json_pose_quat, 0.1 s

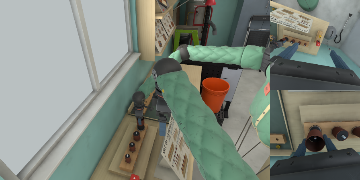R 824 -60 154, 0 -1 -100, -14 99 -1, 54. L 619 317 584, 0 0 -100, 0 100 0, 110. Base. Camera 581 770 1058, 25 -77 -59, -96 -26 -6
{"right": {"position": [0.824, -0.060, 0.154], "rotation": [0.002, 0.072, -0.997, 0.003], "gripper": 0.054}, "left": {"position": [0.619, 0.317, 0.584], "rotation": [0.001, 0.000, -1.000, 0.000], "gripper": 0.110}, "base": [0.000, 0.000, 0.000]}

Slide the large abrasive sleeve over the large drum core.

{"right": {"position": [0.823, -0.060, 0.150], "rotation": [0.003, -0.007, -1.000, 0.003], "gripper": 0.050}}
